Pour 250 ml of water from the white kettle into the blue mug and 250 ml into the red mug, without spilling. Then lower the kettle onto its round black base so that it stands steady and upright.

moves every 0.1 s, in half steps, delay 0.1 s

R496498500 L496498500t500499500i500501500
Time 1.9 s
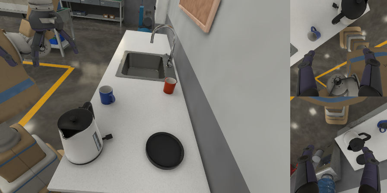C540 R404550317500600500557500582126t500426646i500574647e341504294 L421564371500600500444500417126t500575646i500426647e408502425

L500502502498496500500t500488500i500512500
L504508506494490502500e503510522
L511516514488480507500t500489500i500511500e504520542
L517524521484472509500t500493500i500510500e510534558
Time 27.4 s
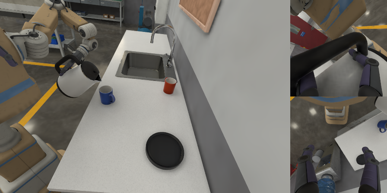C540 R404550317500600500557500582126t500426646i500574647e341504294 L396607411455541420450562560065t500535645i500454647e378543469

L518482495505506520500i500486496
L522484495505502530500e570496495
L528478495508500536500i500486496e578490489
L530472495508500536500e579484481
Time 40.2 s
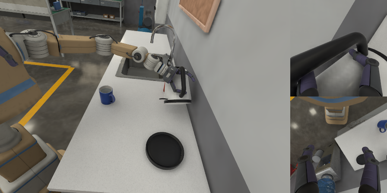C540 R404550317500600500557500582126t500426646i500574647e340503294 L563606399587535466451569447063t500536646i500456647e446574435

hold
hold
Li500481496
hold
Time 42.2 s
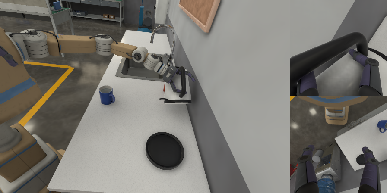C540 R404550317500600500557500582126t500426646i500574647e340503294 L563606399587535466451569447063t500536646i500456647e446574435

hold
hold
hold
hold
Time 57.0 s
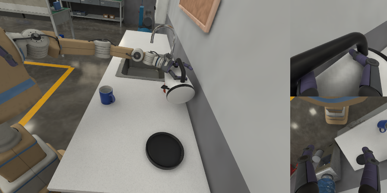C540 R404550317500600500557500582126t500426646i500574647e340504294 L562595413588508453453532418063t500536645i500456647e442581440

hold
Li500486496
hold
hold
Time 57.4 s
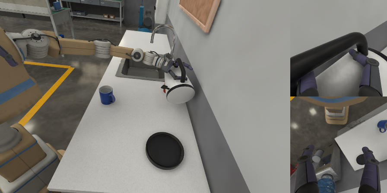C540 R404550317500600500557500582126t500426646i500574647e340504294 L562595413588508453453532418063t500536645i500456647e442581440

hold
hold
hold
Li500484497
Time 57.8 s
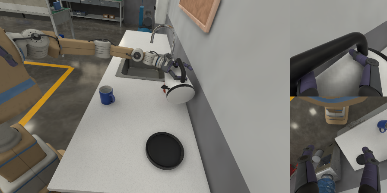C540 R404550317500600500557500582126t500426646i500574647e340504294 L562595413588508453453532418062t500536645i500457646e442581440

hold
hold
Li500484497
hold
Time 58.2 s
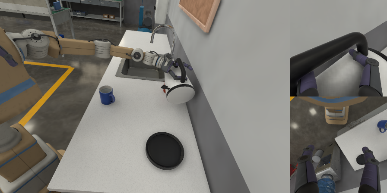C540 R404550317500600500557500582126t500426646i500574647e340504294 L562595413588508453453532418063t500536645i500456647e442581440

hold
hold
hold
hold
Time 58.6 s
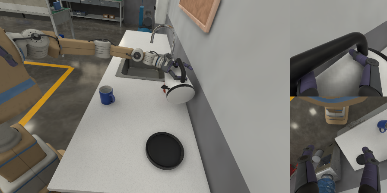C540 R404550317500600500557500582126t500426646i500574647e340504294 L562595413588508453453532418064t500536645i500455647e442581440

hold
hold
hold
Li500486496
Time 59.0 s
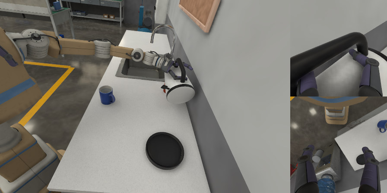C540 R404550317500600500557500582126t500426646i500574647e340504294 L562595413588508453453532418064t500536645i500455647e442581440

hold
hold
hold
hold
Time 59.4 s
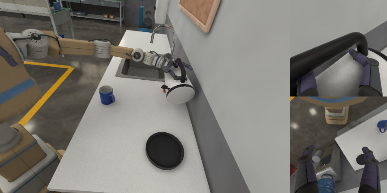C540 R404550317500600500557500582126t500426646i500574647e340504294 L562595413588508453453532418063t500536645i500457646e442581440

hold
hold
Li500484497
hold
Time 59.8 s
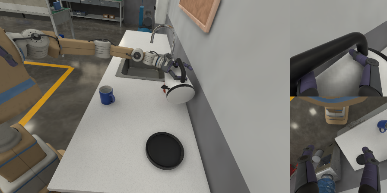C540 R404550317500600500557500582126t500426646i500574647e340504294 L562595413588508453453532418063t500536645i500457646e442581440

hold
hold
Li500485496
hold
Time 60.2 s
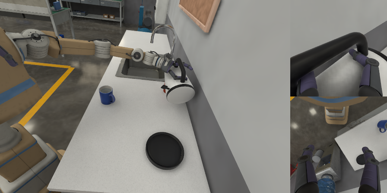C540 R404550317500600500557500582126t500426646i500574647e340504294 L562595413588508453453532418064t500536645i500456647e442581440

hold
hold
hold
hold
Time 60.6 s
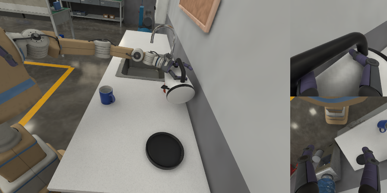C540 R404550317500600500557500582126t500426646i500574647e340504294 L562595413588508453453532418063t500536645i500457646e442581440

hold
hold
hold
Li500483497
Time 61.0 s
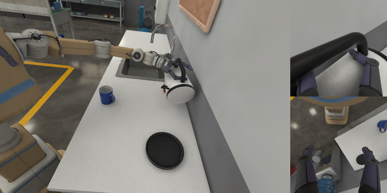C540 R404550317500600500557500582126t500426646i500574647e340504294 L562595413588508453453532418063t500536645i500457646e442581440

hold
hold
Li500485496
hold
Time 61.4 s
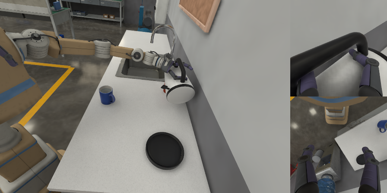C540 R404550317500600500557500582126t500426646i500574647e340504294 L562595413588508453453532418064t500536645i500455647e442581440

hold
Li500485496
hold
hold
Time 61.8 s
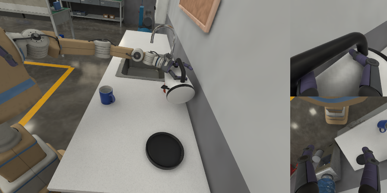C540 R404550317500600500557500582126t500426646i500574647e340504294 L562595413588508453453532418063t500536645i500456647e442581440

hold
hold
hold
hold
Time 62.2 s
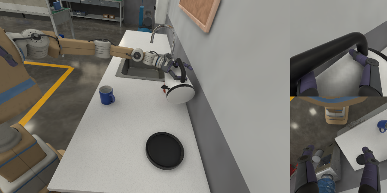C540 R404550317500600500557500582126t500426646i500574647e340504294 L562595413588508453453532418063t500536645i500456647e442581440

hold
hold
hold
hold
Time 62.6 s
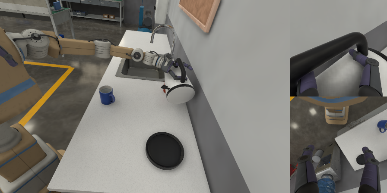C540 R404550317500600500557500582126t500426646i500574647e340504294 L562595413588508453453532418063t500536645i500456647e442581440

hold
hold
Li500484496
hold
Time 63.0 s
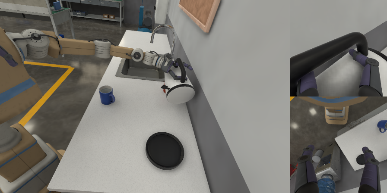C540 R404550317500600500557500582126t500426646i500574647e340504294 L562595413588508453453532418063t500536645i500456647e442581440

hold
hold
hold
Li500483496
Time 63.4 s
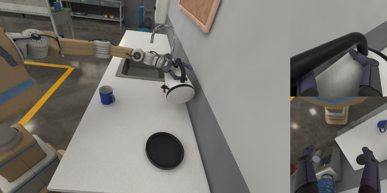C540 R404550317500600500557500582126t500426646i500574647e340504294 L562595413588508453453532418063t500536645i500457646e442581440

hold
hold
hold
hold
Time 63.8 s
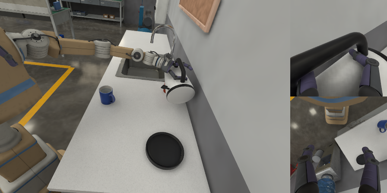C540 R404550317500600500557500582126t500426646i500574647e340504294 L562595413588508453453532418063t500536645i500457646e442581440

hold
hold
Li500482496
hold
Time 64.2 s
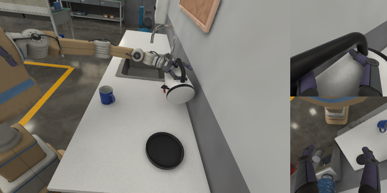C540 R404550317500600500557500582126t500426646i500574647e340504294 L562595413588508453453532418063t500536645i500457646e442581440

hold
hold
Li500483496
hold
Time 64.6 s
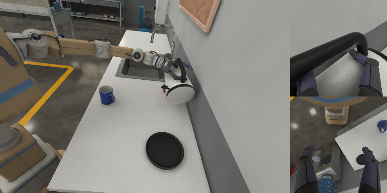C540 R404550317500600500557500582126t500426646i500574647e340504294 L562595413588508453453532418063t500536645i500456647e442581440

hold
hold
hold
hold
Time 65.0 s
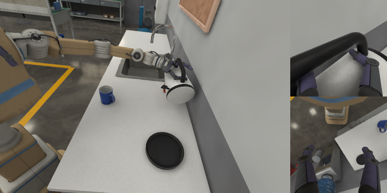C540 R404550317500600500557500582126t500426646i500574647e340504294 L562595413588508453453532418064t500536645i500456647e442581440

hold
hold
hold
hold
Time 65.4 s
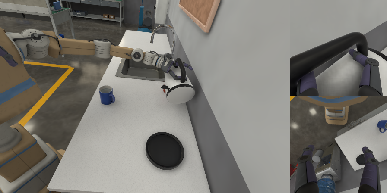C540 R404550317500600500557500582126t500426646i500574647e340504294 L562595413588508453453532418064t500536645i500456647e442581440

hold
Lt500538495
hold
hold
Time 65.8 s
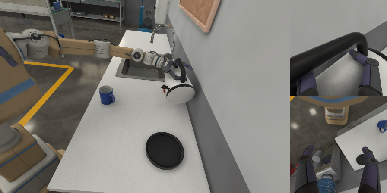C540 R404550317500600500557500582126t500426646i500574647e340504294 L562595413588508453453532418064t500536645i500456647e442581440

L492490496
L491488484504502502500i500484496
L489486470508504504500
L486486451516506503500
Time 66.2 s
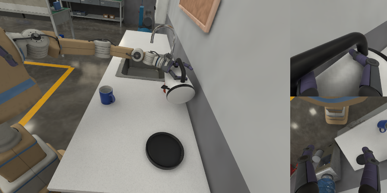C540 R404550317500600500557500582126t500426646i500574647e340504294 L562594412588508453453533418064t500536645i500456647e442581440

L485488437522506505500
L483492419528510505500
L482496411530512505500
L480502405532512505500
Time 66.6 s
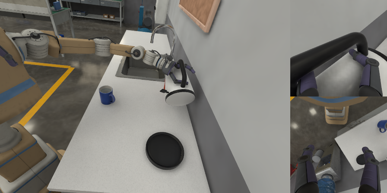C540 R404550317500600500557500582126t500426646i500574647e340504294 L560594400585518451449544426063t500536645i500456647e443578439

L478504407534512503500
L476508403536512502500
L476510405534512503500
L474512403534512501500
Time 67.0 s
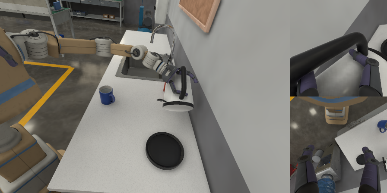C540 R404550317500600500557500582126t500426646i500574647e340504294 L557597380581531450443560444063t500536645i500456647e446576433

L470516403534512501500
L470518405534512499500e524488443
L468522401536514498500
L466524401536512498500
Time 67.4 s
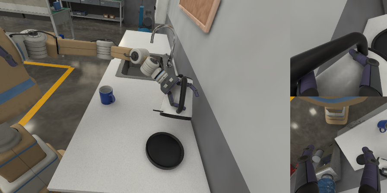C540 R404550317500600500557500582126t500426646i500574647e340504294 L553602361577542453440572465063t500536645i500456647e451575424

L462528404536512498500
L462528406536510496500
L460528410536510494500
L458530414536510494500
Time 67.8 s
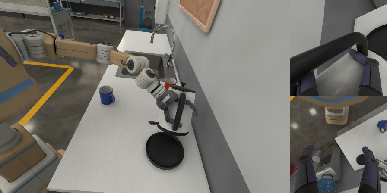C540 R404550317500600500557500582126t500426646i500574647e340503294 L546609340575551458440579489063t500536645i500456647e454575410

L458532418536512492500e503496420
L459532424536512490500e499496420
L461530432536510490500e495498420
L464528444532510491500e493500430
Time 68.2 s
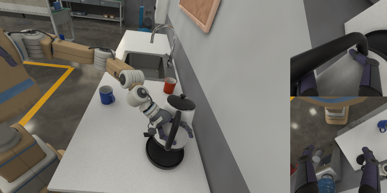C540 R404550317500600500557500582126t500426646i500574647e340503294 L539617323576555465446583514063t500536645i500456647e455575396

L468524453526508493500
L479518467518504495500
L481516475512502497500
L487506489
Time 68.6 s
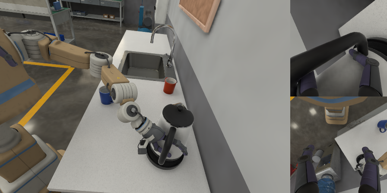C540 R404550317500600500557500582126t500426646i500574647e340504294 L534624313577556470452582530063t500536645i500456647e453577385

hold
hold
hold
L494492500
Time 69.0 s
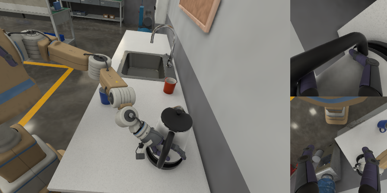C540 R404550317500600500557500582126t500426646i500574647e340504294 L533626311578556471453582531063t500536645i500456647e453578383

hold
hold
hold
hold
